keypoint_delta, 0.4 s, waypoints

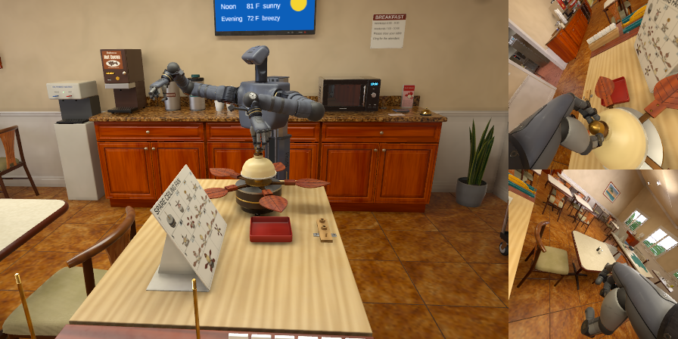R -546 262 2011, -11 99 -13, -63 -17 -76, 29, tips 16 16 107, 16 77 108, 6 44 74, -10 40 66, -22 39 59. L 12 399 1485, 0 100 0, -41 0 91, 23, tips 15 -27 124, 24 -64 126, 6 -65 125, -10 -40 66, -22 -39 59. Base. Camera 1437, 0 32 95, 100 1 0

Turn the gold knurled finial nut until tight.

R500500500503501504497499497t500500500i500500500m500500499r500500500l500500500 L500501499523500487478500516t500486496i498509498m500507497r500500498l501499498 B500500500
